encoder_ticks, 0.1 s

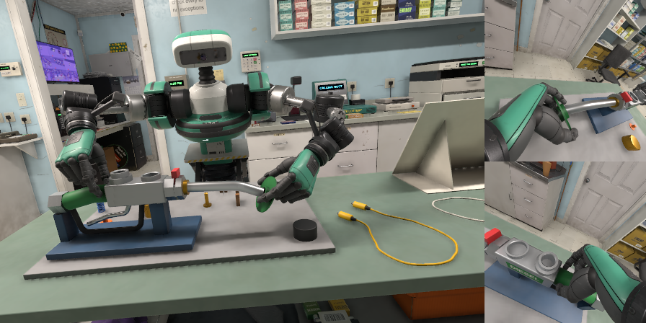R joints 107 52 -89 89 79 -57 46, 656 -200 145, 0 26 -96, 100 -2 -1, 19, tips 14 23 124, 15 69 125, 7 45 63, -10 42 56, -22 41 51. L joints 87 49 -79 69 133 -46 17, 661 151 108, -19 -86 -47, -97 11 19, 37, tips 15 -10 124, 15 -81 125, 6 -43 69, -10 -41 61, -22 -40 56. Torso joints 178. Base. Camera 1233 112 329, -97 0 -26, 2 100 -9
3260,2643,1030,3057,2948,1399,2573,19,14,23,124,15,69,125,7,45,63,-10,42,56,-22,41,51,3033,2602,1149,2835,3558,1529,2242,37,15,-10,124,15,-81,125,6,-43,69,-10,-41,61,-22,-40,56,178,0,0,2048

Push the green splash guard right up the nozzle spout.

3259,2641,1030,3056,2948,1399,2573,4,16,35,121,17,56,121,7,45,63,-10,41,57,-21,41,51,3020,2592,1168,2798,3575,1497,2200,36,15,-11,124,15,-81,126,6,-43,72,-10,-41,64,-21,-39,57,178,0,0,2048
